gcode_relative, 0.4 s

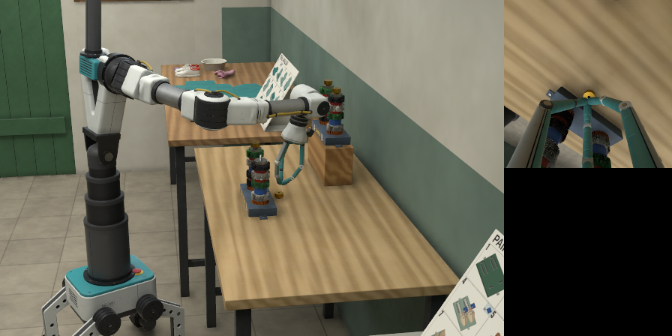R 418 -532 57, -22 11 -97, -30 -95 -4, 0, tips 0 -7 199, 4 2 200, -5 2 200. Base. Camera -896 -2324 917, 52 78 -34, 83 -55 0

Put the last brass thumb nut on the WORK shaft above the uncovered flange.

G91 G1 X-2.1 Y0.0 Z-2.1 A-1.3 B-2.4 C4.1 S27.6
M100 (thumb) 0.0 -20.8 1.6
M100 (index) 21.3 12.4 2.3
M100 (middle) -21.3 12.3 2.5
